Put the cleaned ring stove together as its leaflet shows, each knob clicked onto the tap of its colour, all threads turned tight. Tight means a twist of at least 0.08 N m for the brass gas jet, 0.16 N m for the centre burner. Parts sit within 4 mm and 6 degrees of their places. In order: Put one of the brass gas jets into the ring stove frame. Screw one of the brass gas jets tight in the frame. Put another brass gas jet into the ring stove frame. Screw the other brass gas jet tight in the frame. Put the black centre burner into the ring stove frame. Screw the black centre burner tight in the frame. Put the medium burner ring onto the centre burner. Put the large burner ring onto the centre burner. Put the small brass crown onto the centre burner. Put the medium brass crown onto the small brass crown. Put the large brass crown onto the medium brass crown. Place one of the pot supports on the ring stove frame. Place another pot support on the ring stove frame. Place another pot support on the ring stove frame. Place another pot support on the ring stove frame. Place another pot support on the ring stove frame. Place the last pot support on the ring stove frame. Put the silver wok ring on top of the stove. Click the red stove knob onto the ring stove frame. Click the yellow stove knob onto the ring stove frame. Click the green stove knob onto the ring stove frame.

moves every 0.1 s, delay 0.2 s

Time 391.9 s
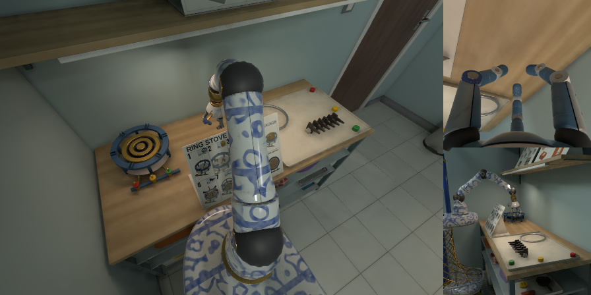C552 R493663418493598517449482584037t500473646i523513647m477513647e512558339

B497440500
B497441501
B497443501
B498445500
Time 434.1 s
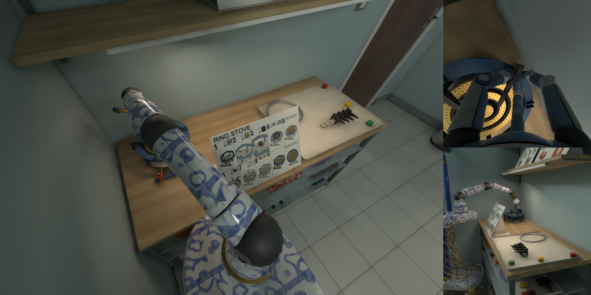C552 R401664419474589538548477585003t500487646i505505644m494505644e463588331

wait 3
R500499499
R499499497499500500500
R498499496
R498500496
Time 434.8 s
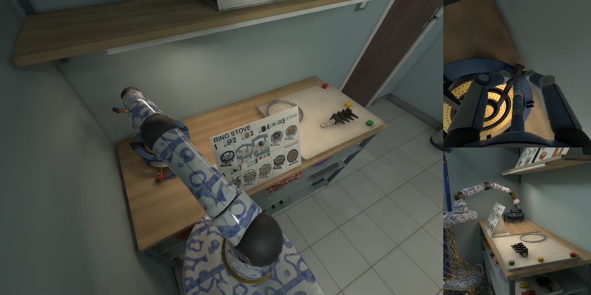C552 R401663419474589538548478585003t500487646i505505644m494505644e463588331

R499501498498500501500
R500501499495500503500
R501503501492500505500
R502504503490500506500
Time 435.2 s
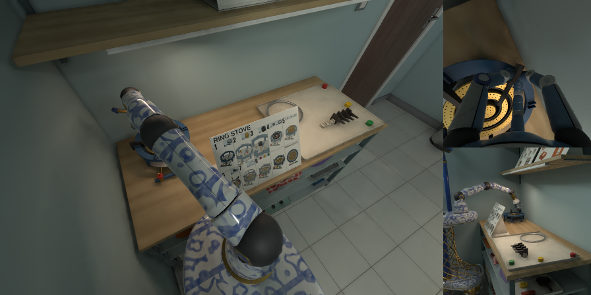C552 R401664418473590535549481585003t500487646i505506644m494506644e464588332

R502505503489500507500
R502504503489499507500
R501504502492499505500
R501504501495500503500
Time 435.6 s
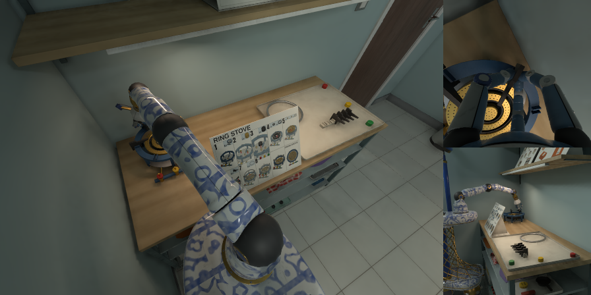C552 R402665419465591522549497587003t500488646i505506644m494506644e469595339

R500503500
hold
hold
hold
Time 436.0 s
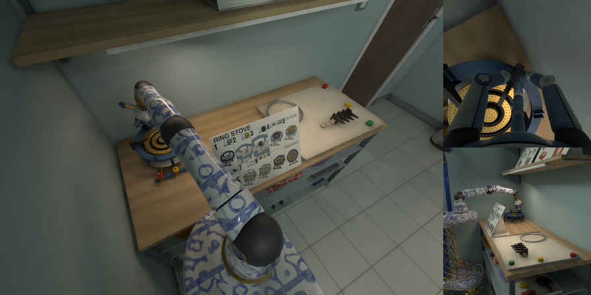C552 R402666420463591519550502587003t500488646i505506644m494506644e471599341

Rt500510495i491493493m508494494
R499500499t500500501i499500500m501500500
R499499499t500499500i501500500m499500500
R500499500t500498500i501501500m499500500
R500499500t500498499i501500500m498500500
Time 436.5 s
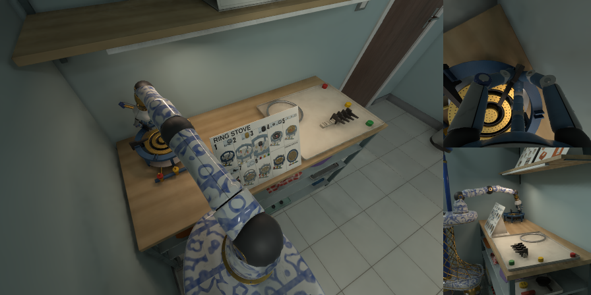C552 R402666420463591518549503587006t500486647i506508645m493508644e470599341

R500498500t500497499i502501499m498501499
R500493500t500492500i509504501m490504501
R500489500i513504501m487504502
R500484500
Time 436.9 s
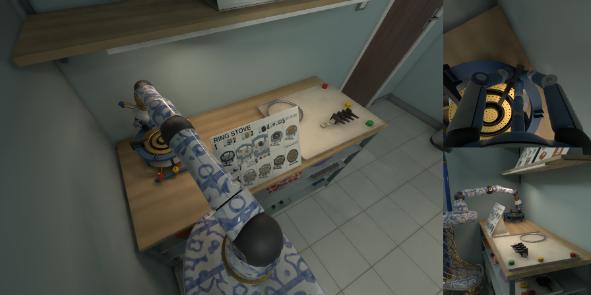C552 R402665420463591518549503587013t500482646i509509645m490509644e471599341

R500483500i506501501m495501501
R500488500m499500501
R501495500
hold
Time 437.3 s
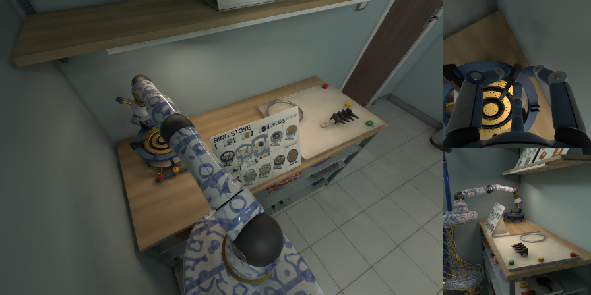C552 R402659420463591519549502587030t500477647i519512646m480512646e471597341

hold
R500500500
hold
hold
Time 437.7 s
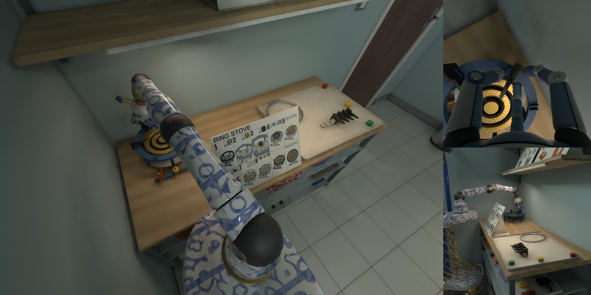C552 R402659420463591519549502587030t500477647i519512646m480512647e471596341

R509494500t500497500i503501500m497501500
R520490500t500496500
R534492499i503501500
R544499498m498501500
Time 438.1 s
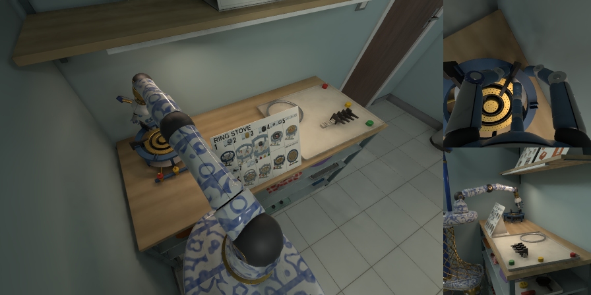C552 R405657420463591519549502587033t500475647i521512646m479512647e472590340

R551503497
R556504497
R558505498
R558505498
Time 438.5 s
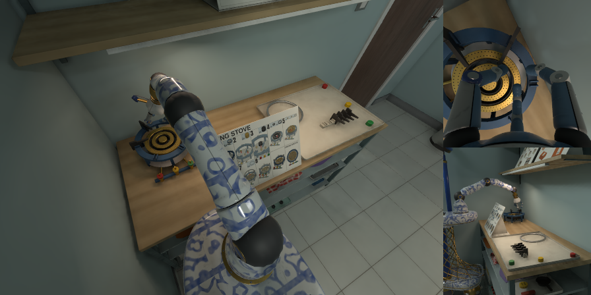C552 R425658419462591519549502587037t500473647i523513646m477513647e482573338

R556505498
R556505498
R554506498
R549505499
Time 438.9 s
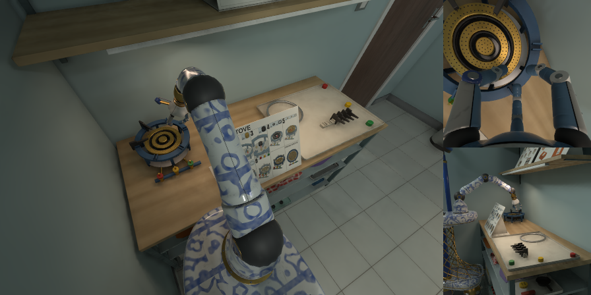C552 R449660419463591519549502587037t500473647i523513646m477513647e495564339

R541505499
R534503499
R525502499
R517502499
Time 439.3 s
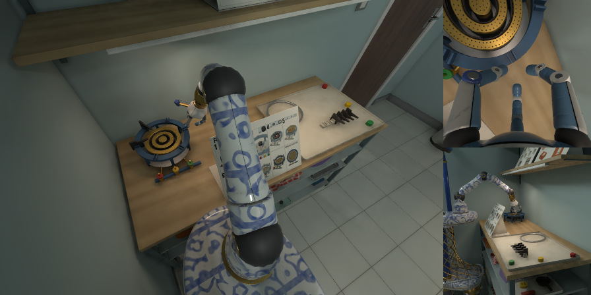C552 R467662418463591519549502587037t500473647i523513646m477513647e505561340

R509502499
hold
hold
hold
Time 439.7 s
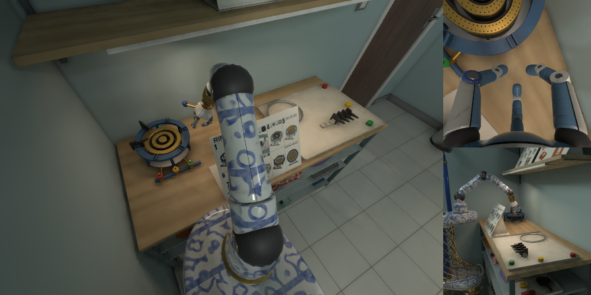C552 R472663418463591519549502587037t500473647i523513646m477513647e507560340

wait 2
B500496500
B499490500
B499482500
B499475500
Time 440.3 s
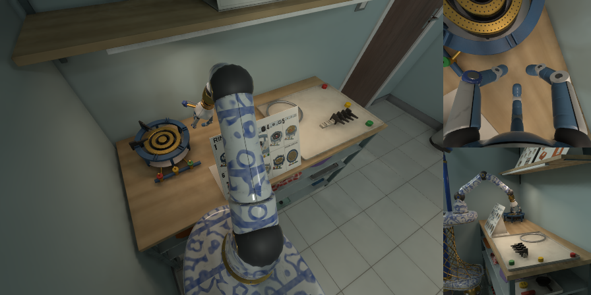C552 R472663418463591519549502587037t500473647i523513646m477513647e507560340

R501499501 B499467500
B498461500
B497456500
B497451500
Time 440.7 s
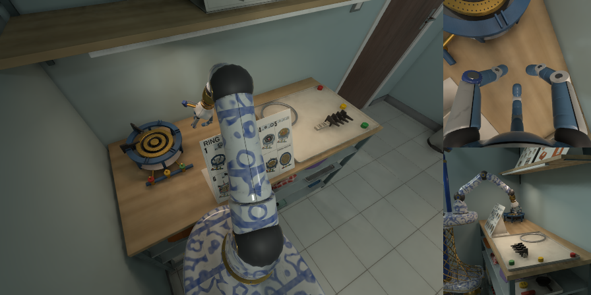C552 R472663418463591519549502587037t500473647i523513646m477513647e507560340

B497446501
B497443501
B497441500
B497439500
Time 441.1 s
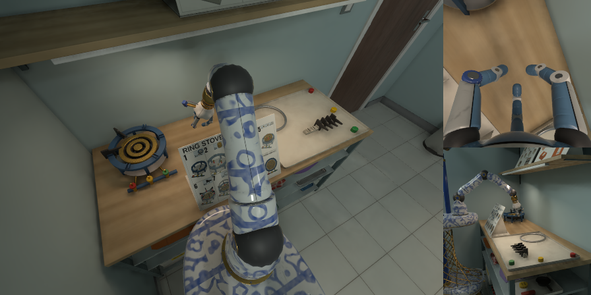C552 R472663418463591519549502587037t500473647i523513646m477513647e507560340

B497441500
B497441500
B497443500
B497446500
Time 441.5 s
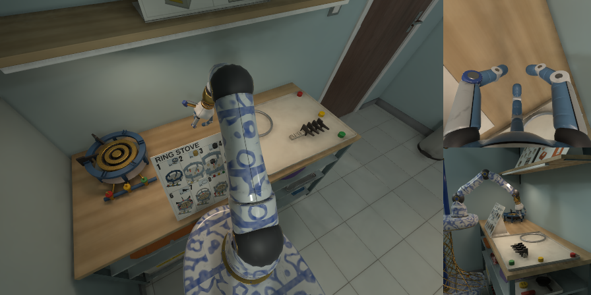C552 R472663418463591519549502587037t500473647i523513646m477513647e507560340

B497450500
B498456500
B498462500
B498468500
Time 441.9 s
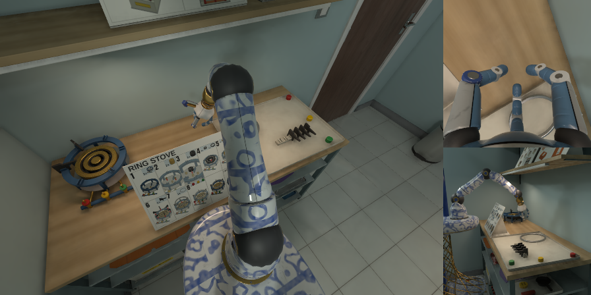C552 R472663418463591519549502587037t500473647i523513646m477513647e507560340

R499500499 B499474500
B499482500
B500490500
hold
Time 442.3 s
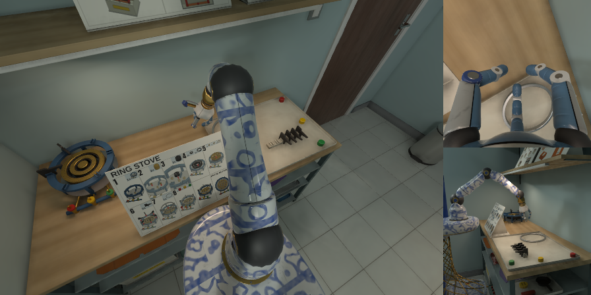C552 R472663418463591519549502587037t500473647i523513646m477513647e507560340

hold
hold
hold
R512500499499502500500
